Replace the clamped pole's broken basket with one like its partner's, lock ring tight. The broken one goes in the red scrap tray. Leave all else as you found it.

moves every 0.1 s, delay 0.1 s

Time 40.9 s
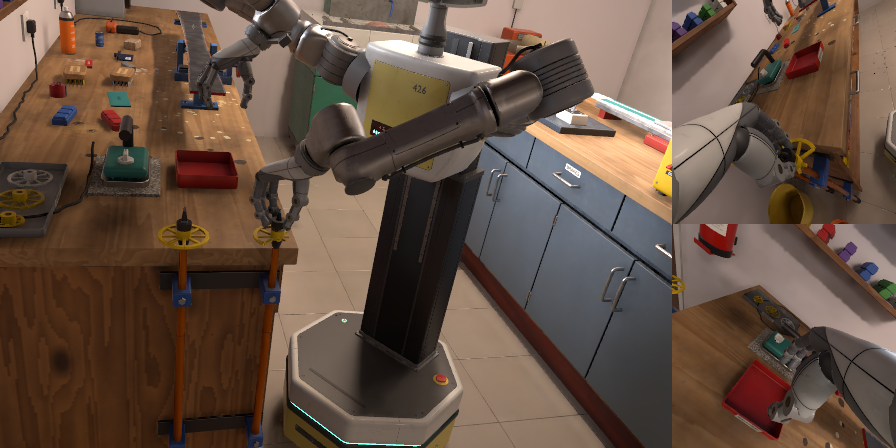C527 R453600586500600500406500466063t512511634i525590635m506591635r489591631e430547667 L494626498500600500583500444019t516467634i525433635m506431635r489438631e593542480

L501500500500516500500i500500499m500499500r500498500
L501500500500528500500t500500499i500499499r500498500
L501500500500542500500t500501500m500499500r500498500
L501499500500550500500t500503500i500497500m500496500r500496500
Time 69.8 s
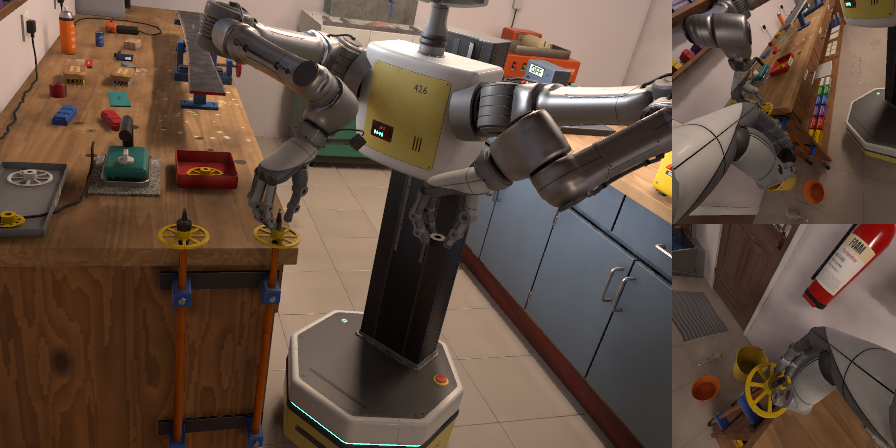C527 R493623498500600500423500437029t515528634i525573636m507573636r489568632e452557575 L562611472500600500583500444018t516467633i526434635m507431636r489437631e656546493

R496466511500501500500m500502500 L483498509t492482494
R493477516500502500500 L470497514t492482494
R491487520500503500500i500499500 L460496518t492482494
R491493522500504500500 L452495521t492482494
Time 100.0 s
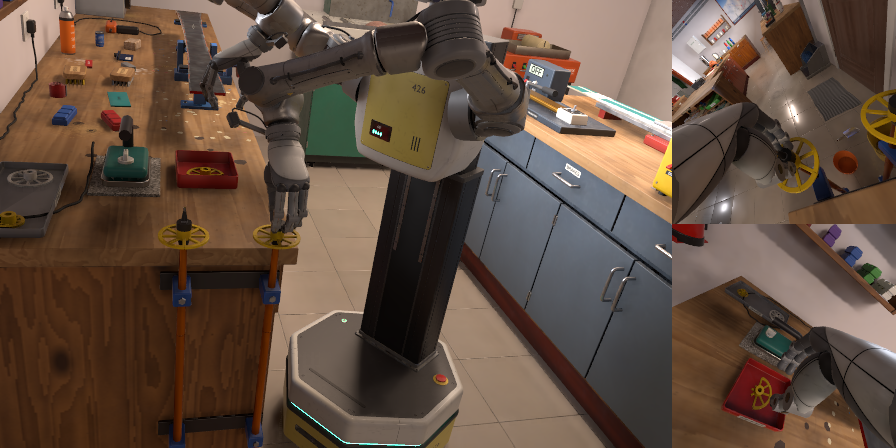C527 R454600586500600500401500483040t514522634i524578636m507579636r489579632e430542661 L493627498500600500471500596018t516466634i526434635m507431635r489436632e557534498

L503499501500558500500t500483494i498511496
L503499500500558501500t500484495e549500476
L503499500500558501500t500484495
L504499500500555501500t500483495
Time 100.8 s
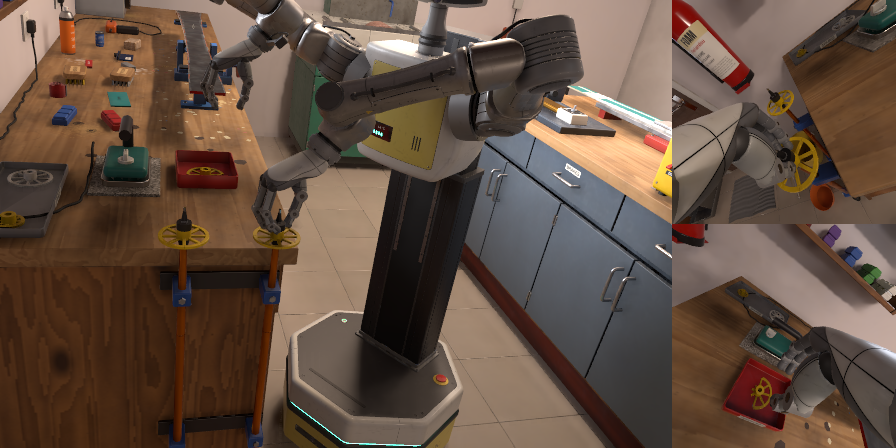C527 R454600586500600500401500483040t514522634i524578636m507579636r489579632e430542661 L494627499502600499594499533018t516466634i525433635m506431635r489436632e590535483

Lt500482494m500507497
L501499500500503501500t500481494
Lt500481494
Lt500482494
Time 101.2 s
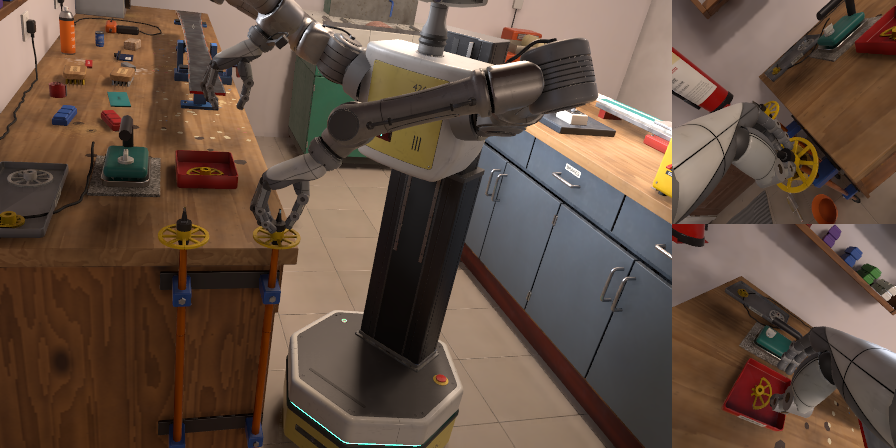C527 R454600586500600500401500483040t514522634i524578636m507579636r489579632e430542661 L494627499500600499599500510018t516466634i525433635m507431635r489436632e595541480

Lt500491498i499505499m500503499
Lt500499500i500499500m500499500
L501499500500492500500t500501500r500499500
L501500500500481500500i500499500
L501500501500470499500t500501500m500499500r500498500e480483512
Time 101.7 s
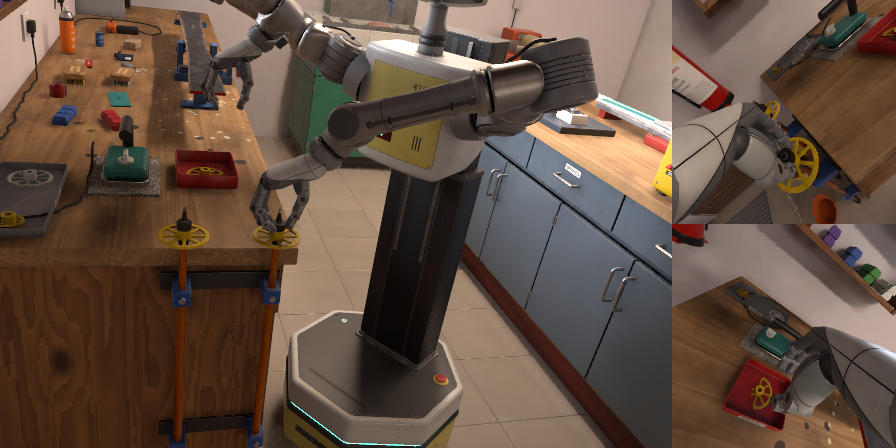C527 R454600586500600500401500483040t514522634i524578636m507579636r489579632e430542661 L494627498500600500599500514021t516468634i525432635m507429635r489436632e595539481

L501499501500460499500t500501500i500499500m500498500r500498500
L500499501500452500500t499505500i500494500m500495500r500494500
L500498500499448500500t499507500i499491500m500493500r500490500
L500499501499445500500i499492500m500496500r500489500
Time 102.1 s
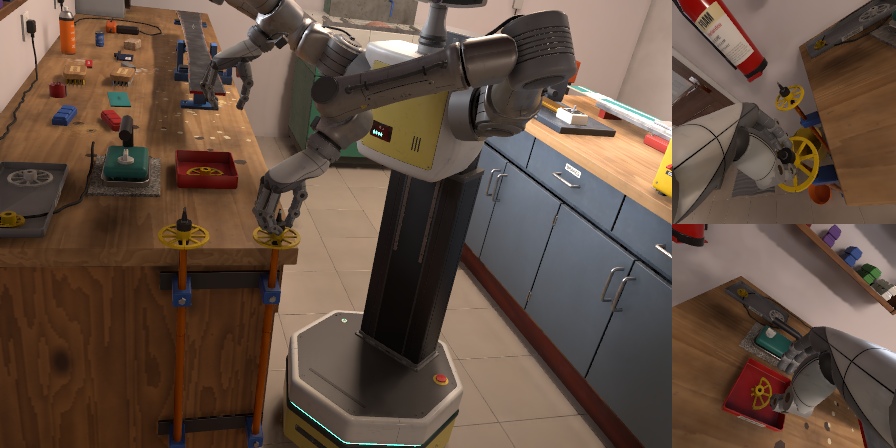C527 R454600586500600500401500483040t514522634i524578636m507579636r489579632e430542661 L494627498500600501578499562026t515470634i525429636m507427635r489433632e585533486

L501499501499444499500i500497500
L501499501499444499500
L501499501499444499500t500501500
L501500501500444499500e457512521
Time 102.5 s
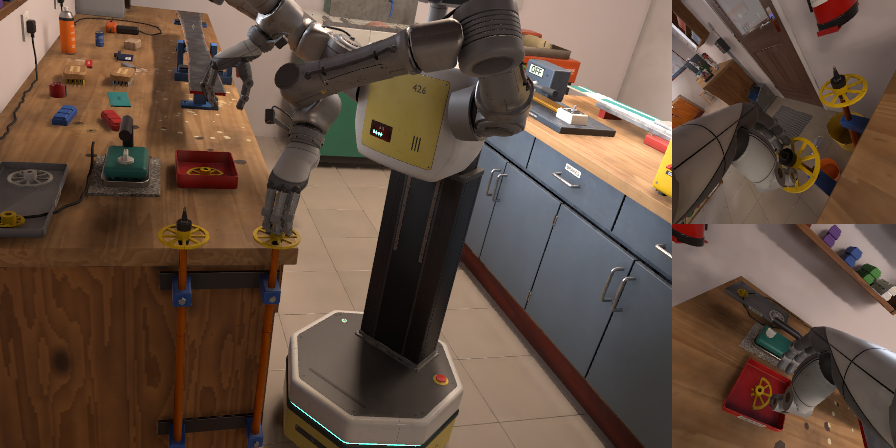C527 R454600586500600500401500483040t514522634i524578636m507579636r489579632e430542661 L493627498499600501512499599037t514475634i525422636m507422635r489422632e566532494

L501501501500445499500e462513520
L501500501500444499500
L502500501500445499500
L502500500501445499500
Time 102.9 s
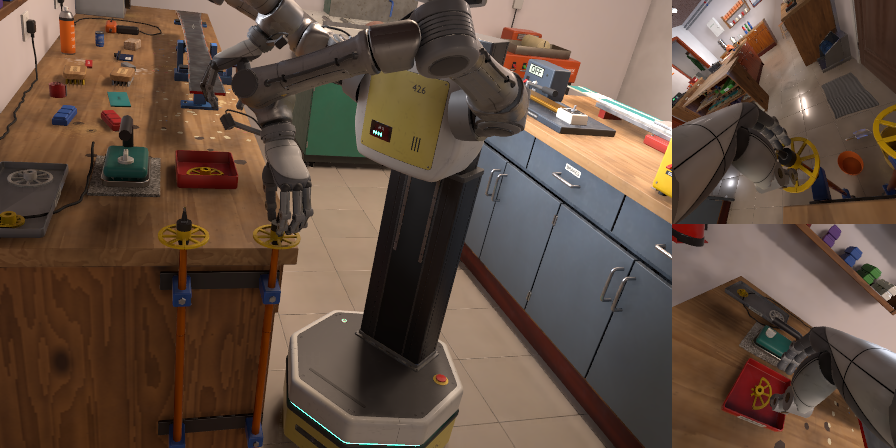C527 R454600586500600500401500483040t514522634i524578636m507579636r489579632e430542661 L493627498499600499438500578037t514476634i525422636m507422635r489422632e551537500

L502500500501445500500
L502500500501444500500e492528494
L502500500501444500500
L502500500501445500500
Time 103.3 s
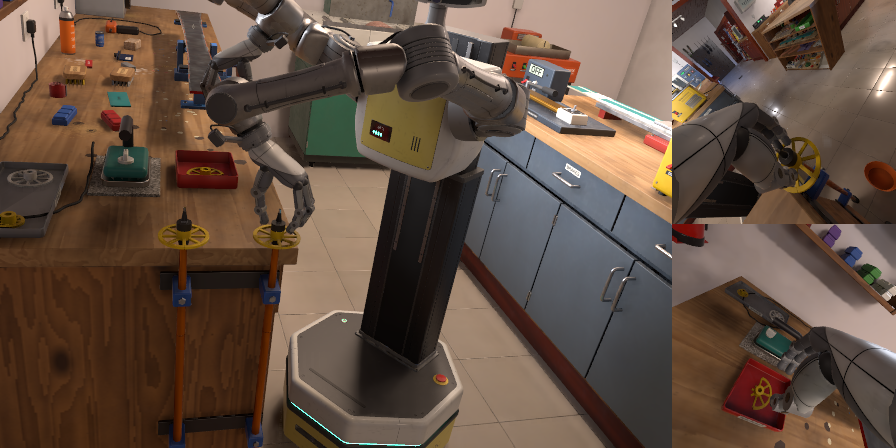C527 R454600586500600500401500483040t514522634i524578636m507579636r489579632e430542661 L493627498500600499400500501037t514476634i525422636m507422635r489422632e546550498

L502500500501445501500
L502500500501445501500e520514480
L503499499501445501500
L502499500501444501500
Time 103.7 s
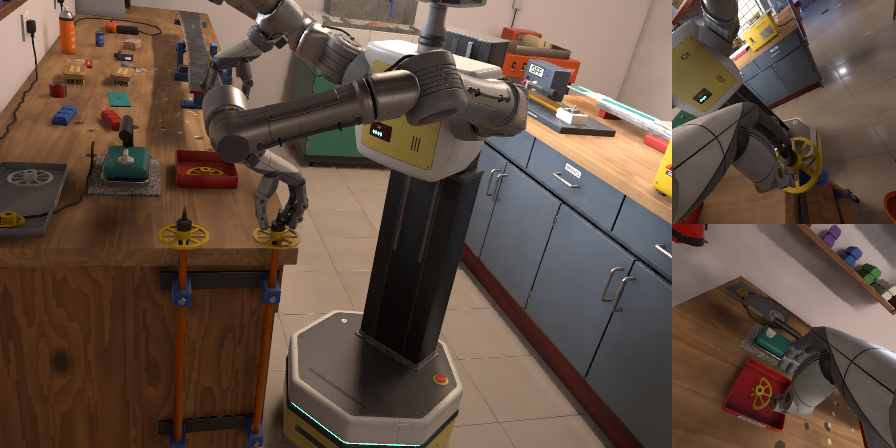C527 R454600586500600500401500483040t514522634i524578636m507579636r489579632e430542661 L493627498500600499422500438037t514476634i525422636m507422635r489422632e551555492

L502499500501444501500
L502499500501445501500
L503499501501445501500
L502499501501447502500
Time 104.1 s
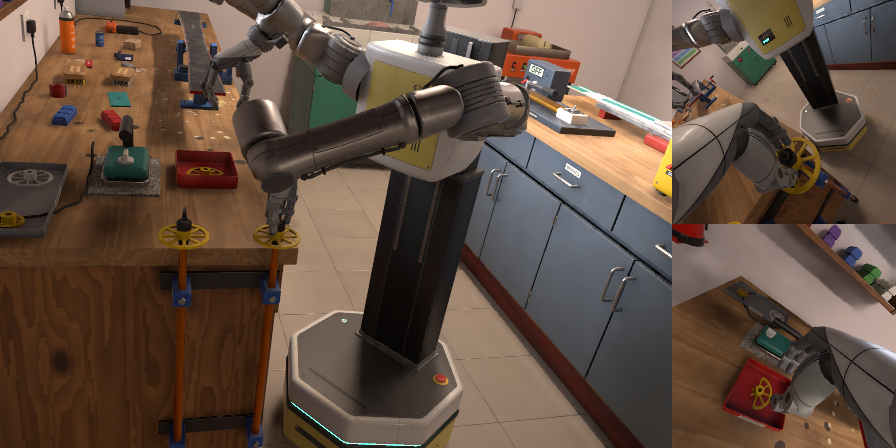C527 R454600586500600500401500483040t514522634i524578636m507579636r489579632e430542661 L494627498501600499489499401037t514476634i525422636m507422635r489422632e568555483

L502498501501455502500
L502498501500468502500
L501499501500483502500
hold
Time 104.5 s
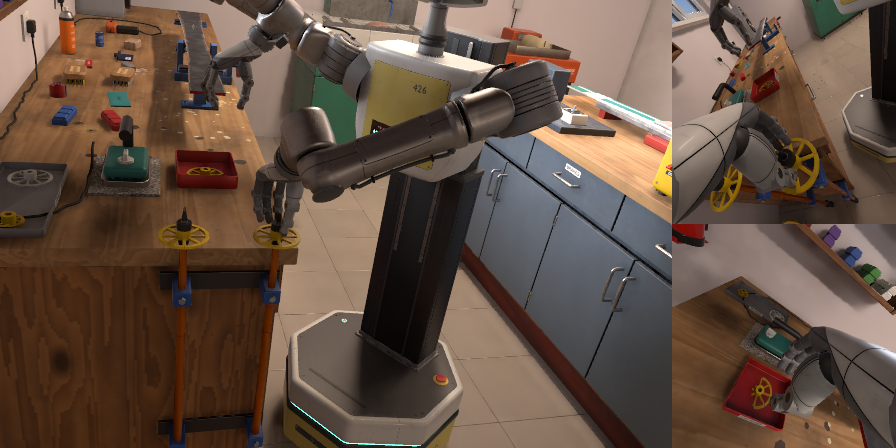C527 R454600586500600500401500483040t514522634i524578636m507579636r489579632e430542661 L494627498501600500550499413037t514476634i525422636m507422635r489422632e584550479

hold
hold
L502499500500501500500t500498500i500503500m500503500r500503500
Lt501495500i500507500m500506500r500507500
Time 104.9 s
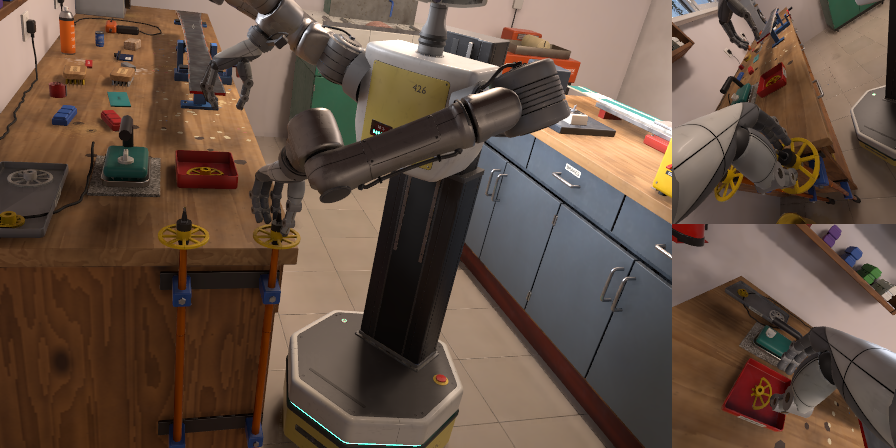C527 R454600586500600500401500483040t514522634i524578636m507579636r489579632e430542661 L494627498500600500554500416037t514476634i525422636m507422635r489422632e586550478

Lt501492500i500509500m500509500r500510500
Lt502490501i500506500m500505500r500506500
Lt500497501i500506500m500505500r500506500
Lt500501500i500502500m500501500
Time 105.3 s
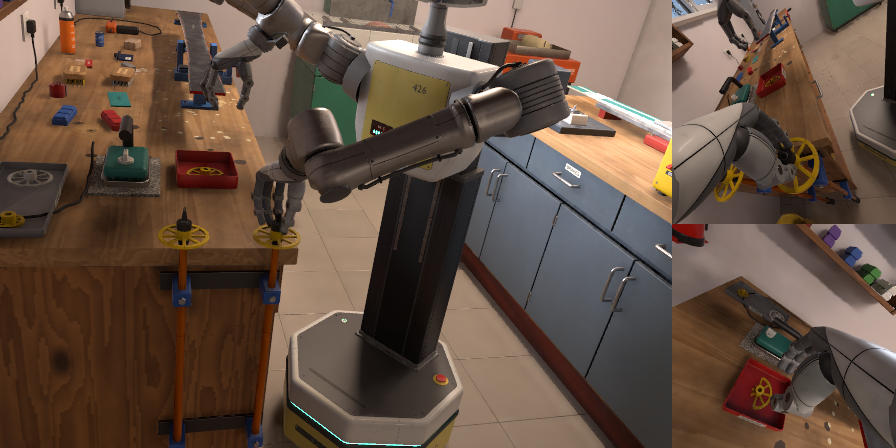C527 R454600586500600500401500483040t514522634i524578636m507579636r489579632e430542661 L494627498500600500554500416022t515468634i525431636m507430636r489431632e586550479

Lt501484494i498510497m500506498r499505500
L501500500500502500500t504468487i497518493m499510496
L501500500500513500500t504467485i497519492m499511495
L501499500500527500500t502477491i498514495m500508497
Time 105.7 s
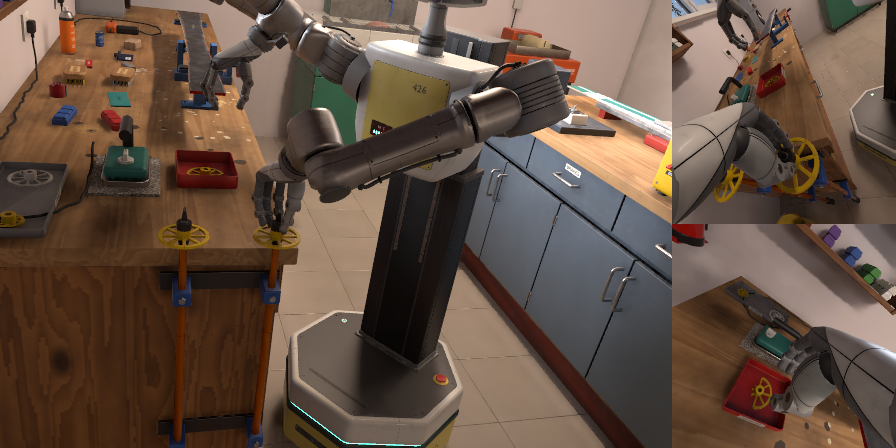C527 R454600586500600500401500483040t514522634i524578636m507579636r489579632e430542661 L494627498500600500553500415018t516466634i525433635m507431635r488436632e586550478

L500499501500541500500t501479492
L500499501500551500500t502476490i498516494m500509496
L500499501500556500500t502472489i498517493
L500499501499557500500t503470488i497518493m500510496
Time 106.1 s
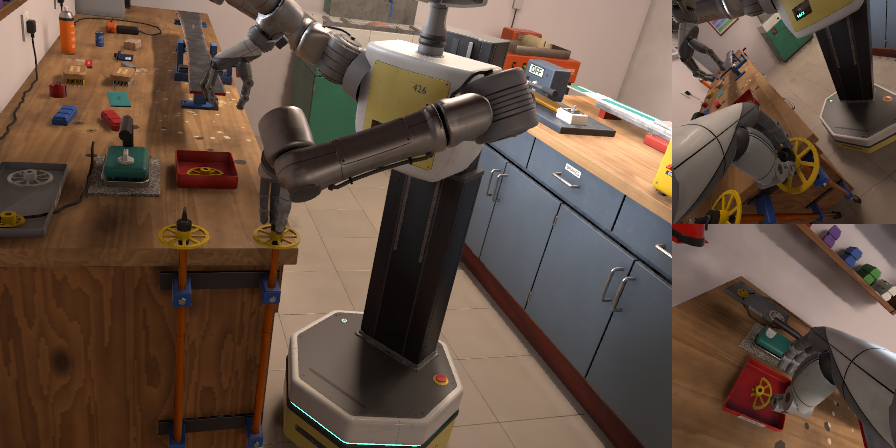C527 R454600586500600500401500483040t514522634i524578636m507579636r489579632e430542661 L494627497499600500504500400017t516466633i525433635m506431635r488437632e573556481

L500499502499557499500t502470488
L501499502499556499500t502471488e456499528
L501499502499557499500t502471488i498518493
L501499502499557500500t502471488
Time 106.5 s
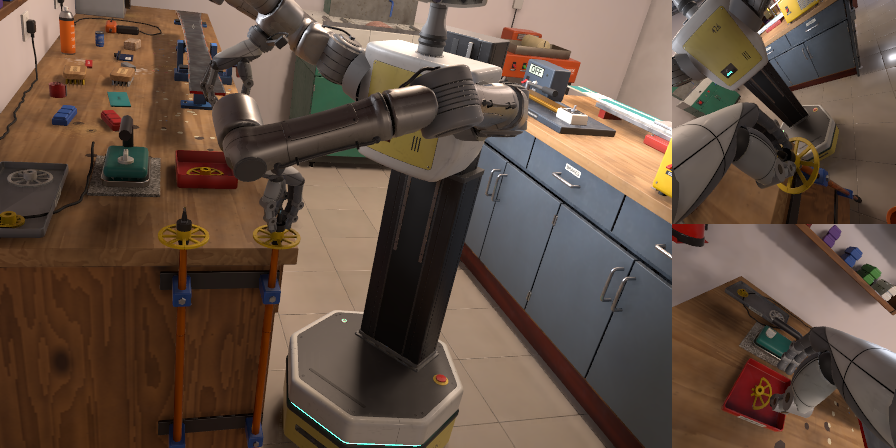C527 R454600586500600500401500483040t514522634i524578636m507579636r489579632e430542661 L494627497499600501431500427017t516466633i524433635m506432635r488437632e555557489

L501499502499557500500t502471488i498517493
L501499502499557500500t502472489i498517494e487478519
L502499502499557500500t501472489
L502499502499557500500t501472489
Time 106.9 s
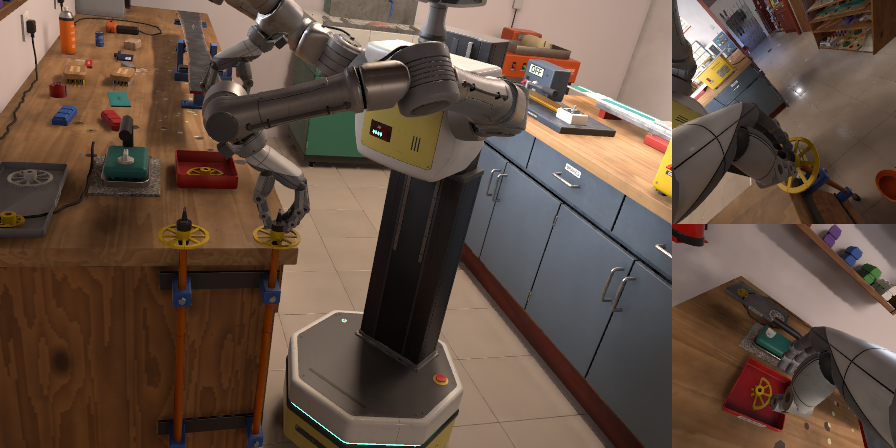C527 R454600586500600500401500483040t514522634i524578636m507579636r489579632e430542661 L493627497499600501400499499017t516466633i525433635m506432635r488437632e547551497

L502499502499557500500t501473489i497516494m500509497
L502499502499557500500t501473489
L502499501499557500500t501474490i497515494
L503499501500557500500t501474490m500509496e524478493
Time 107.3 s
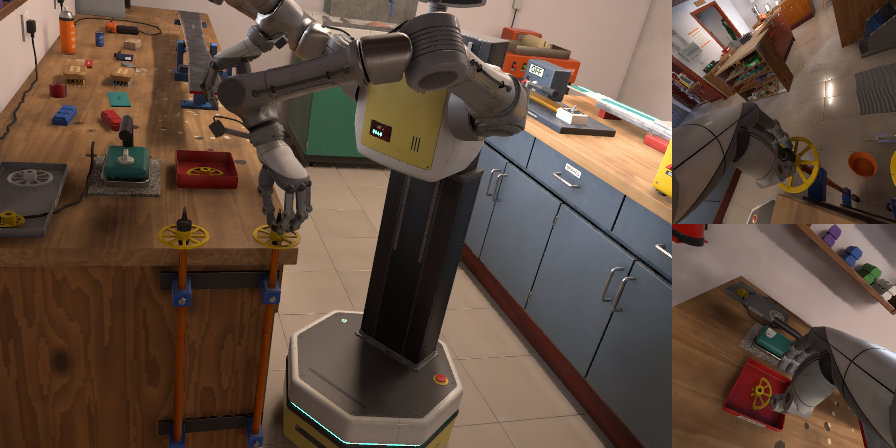C527 R454600586500600500401500483040t514522634i524578636m507579636r489579632e430542661 L493627498500600500429500571017t516466633i525433635m506432635r488437632e550540499

L503499501500556500500t501475490
L503499501500555500500t501474490
L503499501500550500500t501473489i498517494
L503499500500543501500t501472488i498518493m500510496
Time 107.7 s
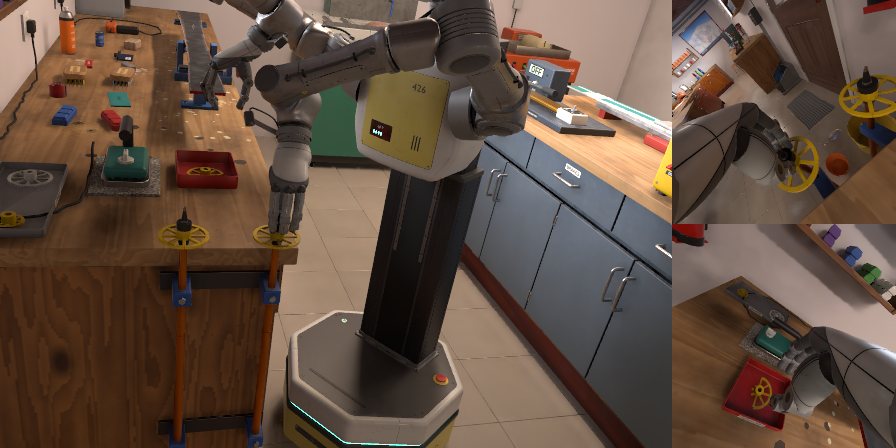C527 R454600586500600500401500483040t514522634i524578636m507579636r489579632e430542661 L493627498500600500509500600017t516465633i525433635m506431635r488437632e566532494

L503499500500532501500t501471488
L503499500500523501500t501471488
L503498499500513500500t501471488m500511496
Lt500472488
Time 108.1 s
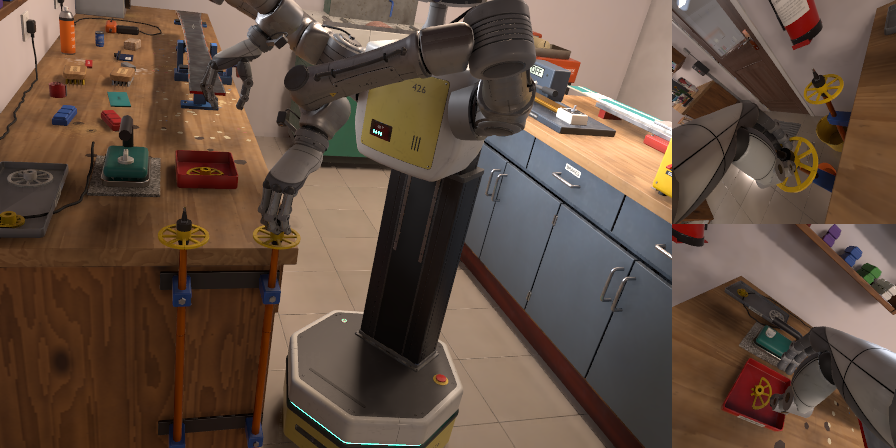C527 R454600586500600500401500483040t514522634i524578636m507579636r489579632e430542661 L493628499500600500546500589016t516465633i525434635m506431635r488437632e573532490

Lt500472488
Lt500472488
Lt500472488
L503499499500503501500t500473488
L503499499500507500500t500473489
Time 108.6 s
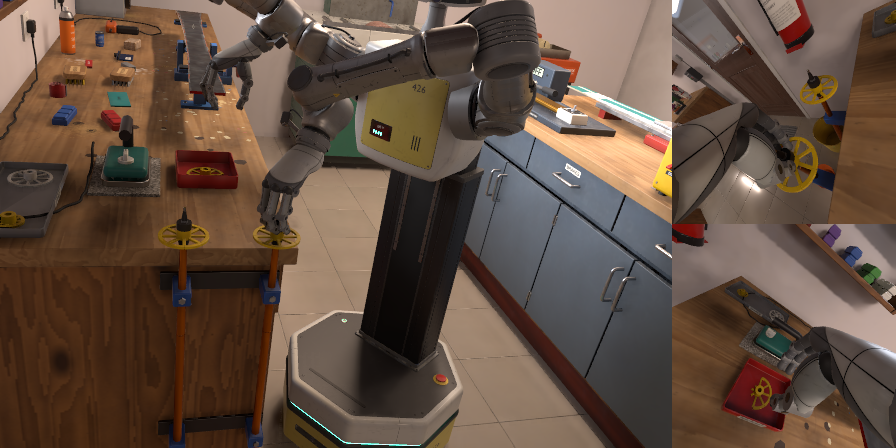C527 R454600586500600500401500483040t514522634i524578636m507579636r489579632e430542661 L493627499500600500549500587016t516464633i525433635m506431635r488437632e574532490

L503499498500517500500t499473489
L503499498500526500500t499473488m501511495e524503490
L504498498500526500500t499473489
L505498497500521501500t499473489i498512495m501512495
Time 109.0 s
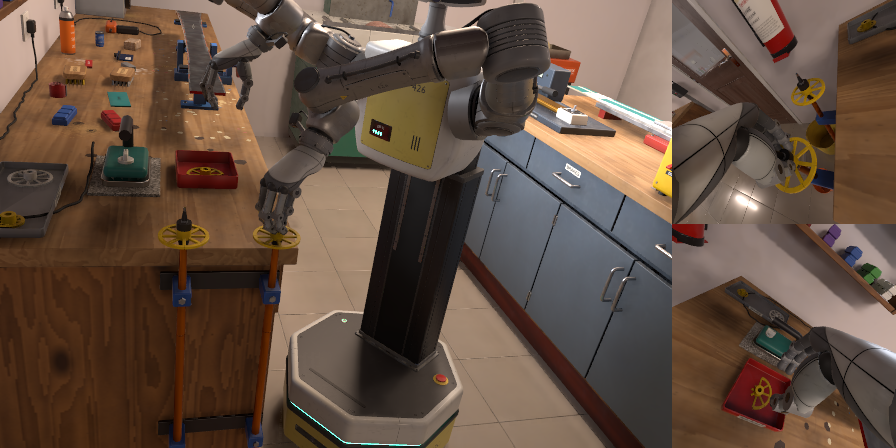C527 R453600586500600500401500483040t514522634i524578636m507579636r489579632e430542661 L493628499500600500565500576014t516464633i525436634m505431635r488437632e579533488

L504498496501513501500t499474489i498513495m501514494
Lt498474489
L503498496500502500500t498474489m501515494
Lt498474489
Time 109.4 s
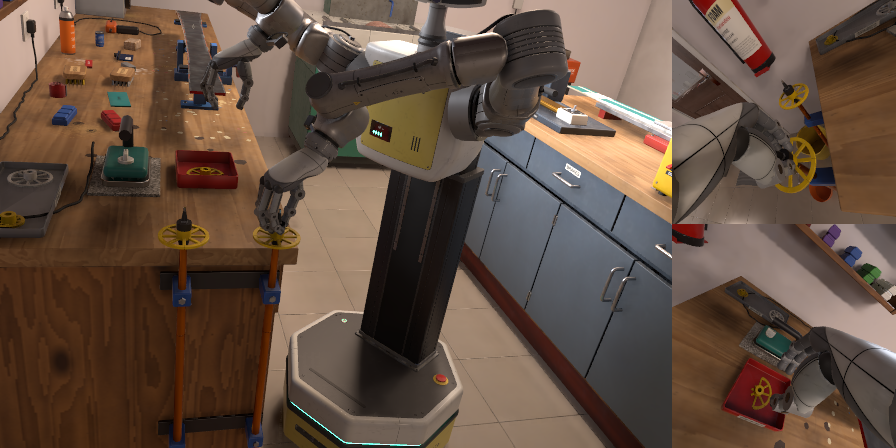C527 R454600586500600500401500483040t514522634i524578636m507579636r489579632e430542661 L493628499500600500578500562014t516463633i525437634m505429635r488437632e584534486

Lt498480493i498509497m501511496
L503498496500500500500t499493498i499503499m500504499
Lt500501500i500499500m500499500
L503499496r500499500
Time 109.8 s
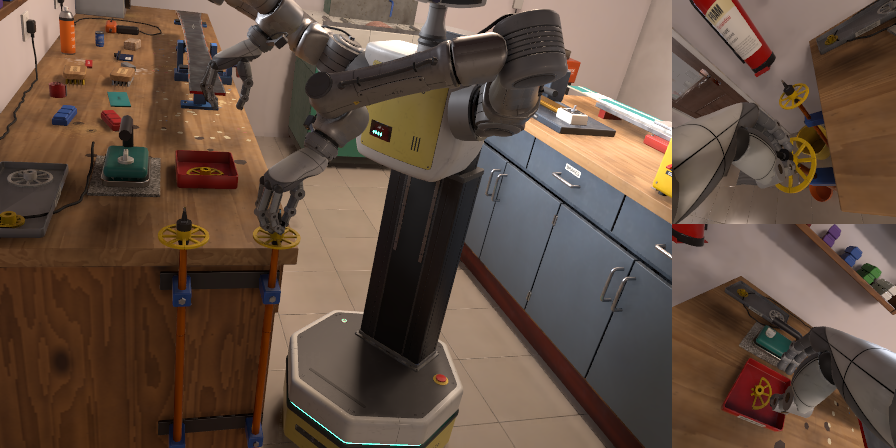C527 R454600586500600500401500483040t514522634i524578636m507579636r489579632e430542661 L493627499500600500578500563016t516465633i525436634m505429636r488437632e584534486

L504499496500502500500m500499500r500498500
L503499497t500499500i500499500m500499500r500498500
L503498497t500501500i500498500m500497500r500496500
L502493498t499506500i499492500m500494500r500492500
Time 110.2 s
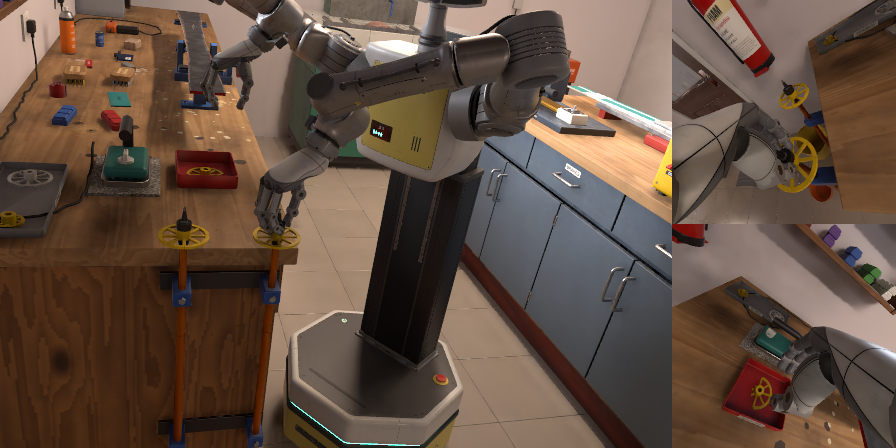C527 R454600586500600500401500483040t514522634i524578636m507579636r489579632e430542661 L493627499500600500579500562021t516468633i526434634m505427636r488435632e584534486

L502485499t498511500i500486500m501491500r500486500
L502473500t498513500i498483500m501491499r500485500
L503465500t499508501i499491501m501495500
L508464498m500499500e518484504
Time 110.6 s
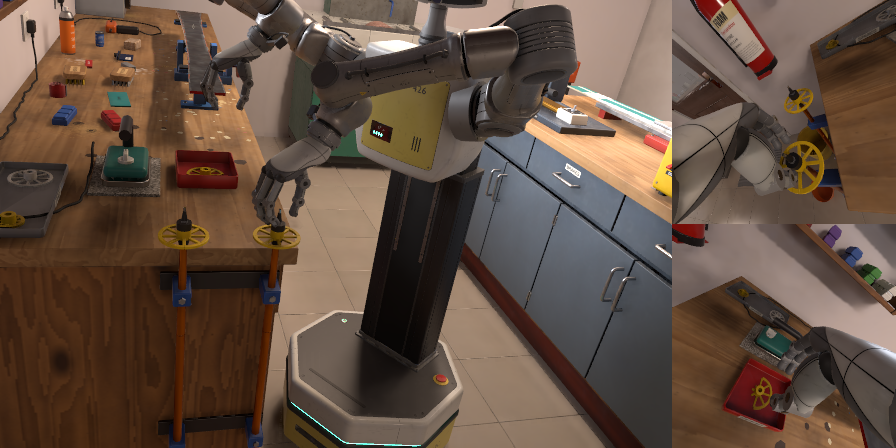C527 R454600586500600500401500483040t514522634i524578636m507579636r489579632e430542661 L494620498500600500579500562046t514479634i525417635m506417635r488419632e587531486

L514468496
L517478494i500501500
L518489493
L522494490
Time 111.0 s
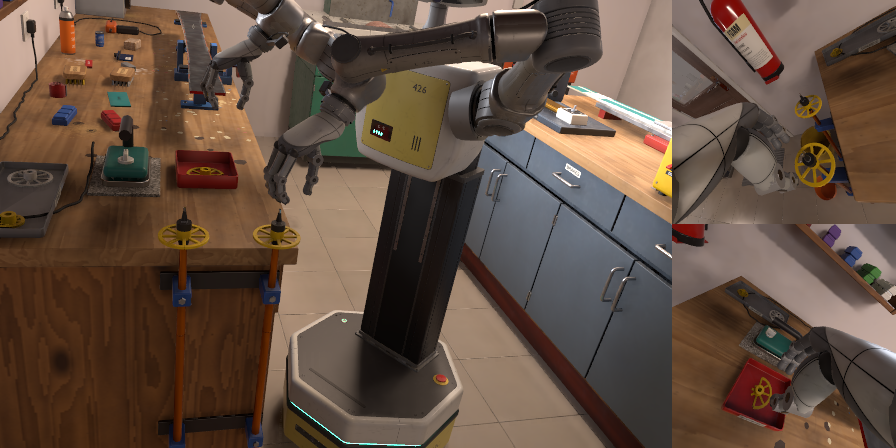C527 R454600586500600500401500483040t514522634i524578636m507579636r489579632e430542661 L499609496500600500579500562048t513481634i525417635m506417636r488417632e596526488

L530495488
L541495484
L547495481e552506499
L541496483e545506501
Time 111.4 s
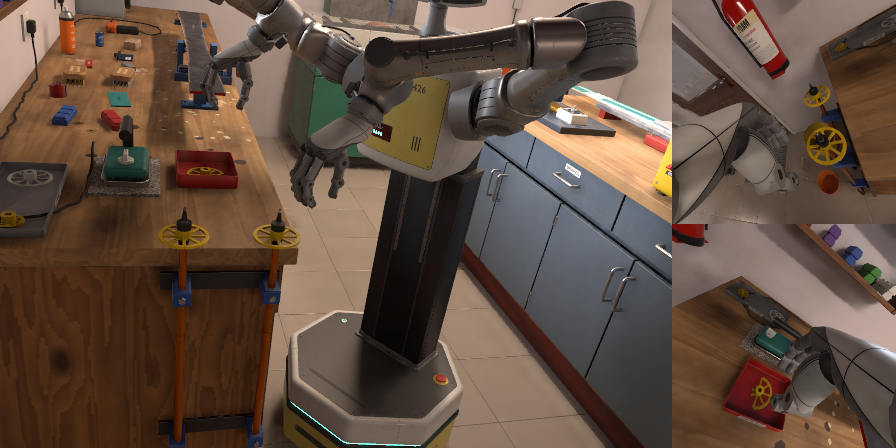C527 R454600586500600500401500483040t514522634i524578636m507579636r489579632e430542661 L512607491500600500579500562048t513481634i525417635m506417636r488417632e610527487

L529497488e531505501
L517498493
L510499496
L506499499
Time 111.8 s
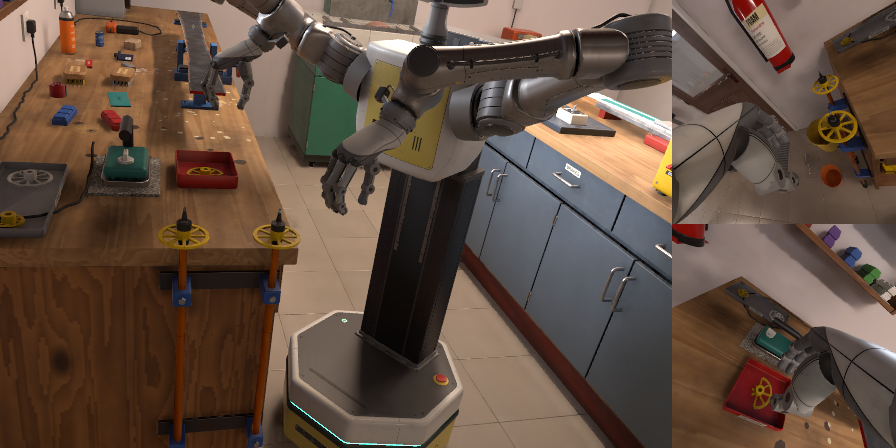C527 R454600586500600500401500483040t514522634i524578636m507579636r489579632e430542661 L523606486500600500579500562048t513481634i525417635m506417636r488417632e625529488

L504499500
hold
hold
hold
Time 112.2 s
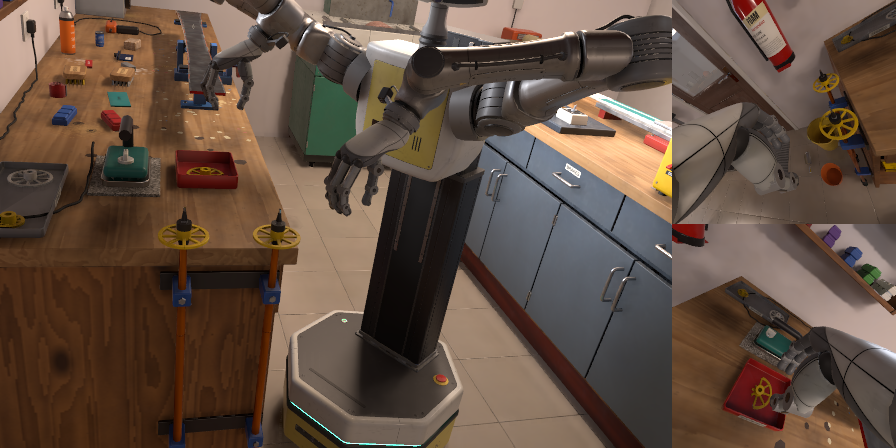C527 R454600586500600500401500483040t514522634i524578636m507579636r489579632e430542661 L524606486500600500579500562048t513481634i525417635m506417636r488417632e627529488

hold
hold
hold
hold
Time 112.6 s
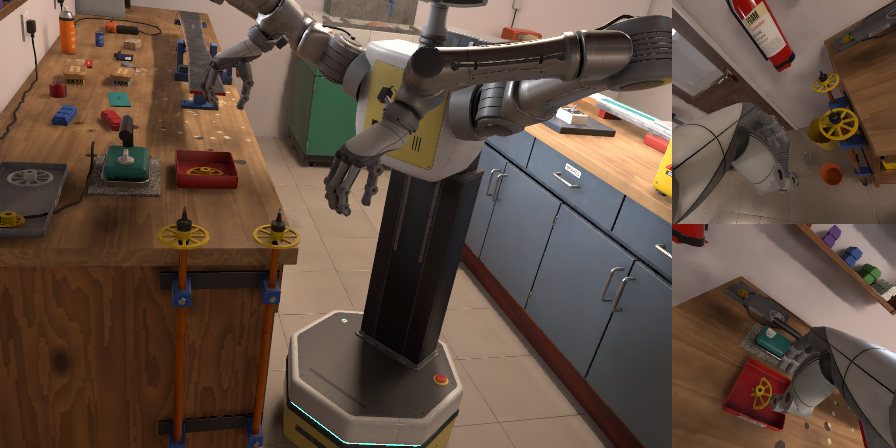C527 R454600586500600500401500483040t514522634i524578636m507579636r489579632e430542661 L524606486500600500579500562048t513481634i525417635m506417636r488417632e627529488

hold
hold
hold
hold
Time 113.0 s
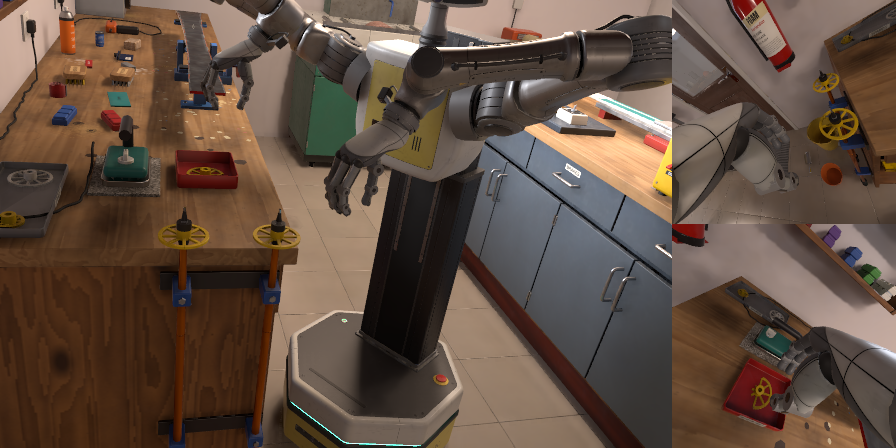C527 R454600586500600500401500483040t514522634i524578636m507579636r489579632e430542661 L524606486500600500579500562048t513481634i525417635m506417636r488417632e627529488

done
